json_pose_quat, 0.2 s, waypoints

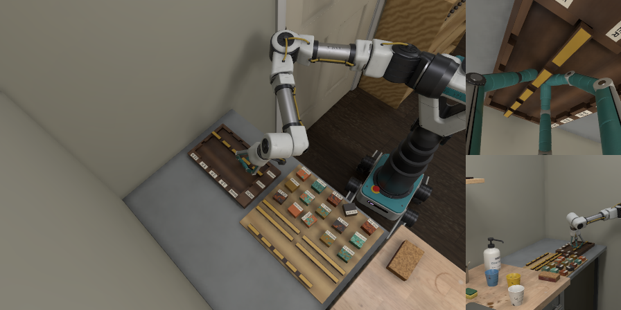R 540 -513 35, 0 -49 -87, 99 -13 8, 9, tips 0 -15 199, 3 8 196, -5 7 197. Base. Camera 965 -90 1145, -33 -37 -87, -61 79 -11
{"arm": {"position": [0.540, -0.513, 0.035], "rotation": [0.193, 0.734, 0.630, -0.164], "gripper": 0.009, "thumb": [0.000, -0.015, 0.199], "index": [0.003, 0.008, 0.196], "middle": [-0.005, 0.007, 0.197]}, "base": [0.000, 0.000, 0.000]}

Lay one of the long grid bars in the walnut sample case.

{"arm": {"position": [0.539, -0.514, 0.035], "rotation": [0.194, 0.733, 0.630, -0.165], "gripper": 0.000, "thumb": [0.000, 0.001, 0.194], "index": [-0.005, -0.003, 0.191], "middle": [0.006, -0.003, 0.192]}}
